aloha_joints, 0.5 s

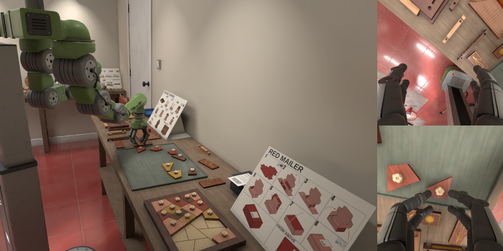R joints -34 35 15 46 140 118 2, 543 111 57, 0 -1 -100, -99 14 0, 32, tips 19 -24 147, 18 24 146, -18 23 146, -18 -23 147. L joints 35 -2 83 32 61 -149 136, 459 464 209, 0 0 -100, 34 -94 0, 126, tips 18 74 147, 18 -74 147, -18 -74 147, -18 74 147. Torso joints 749. Base. Camera -284 -1115 640, 68 67 -30, 71 -70 4
[0.609, -0.038, 1.449, 0.563, 1.063, -2.602, 2.370, 1.00, 0.018, 0.074, 0.147, 0.018, -0.074, 0.147, -0.018, -0.074, 0.147, -0.018, 0.074, 0.147, -0.590, 0.608, 0.261, 0.800, 2.439, 2.063, 0.029, 0.25, 0.019, -0.024, 0.147, 0.018, 0.024, 0.146, -0.018, 0.023, 0.146, -0.018, -0.023, 0.147, 0.749, 0.000, 0.000, 0.000]

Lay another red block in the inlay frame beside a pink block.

[0.610, -0.036, 1.448, 0.561, 1.064, -2.602, 2.370, 1.00, 0.018, 0.074, 0.147, 0.018, -0.074, 0.147, -0.018, -0.074, 0.147, -0.018, 0.074, 0.147, -0.597, 0.629, 0.235, 0.787, 2.467, 2.018, 0.062, 0.25, 0.019, -0.024, 0.147, 0.018, 0.023, 0.146, -0.018, 0.023, 0.147, -0.018, -0.023, 0.147, 0.749, 0.000, 0.000, 0.000]
